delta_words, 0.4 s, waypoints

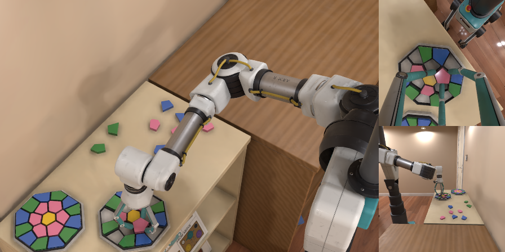R -124 1387 755, -1 100 0, -24 0 -97, 38, tips 0 -24 199, 22 13 199, -23 13 200. Base. Camera 1418, 1 78 62, 100 -1 0

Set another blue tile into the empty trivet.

R right 0 open 7t500496500i502501500m498501500 B500500500
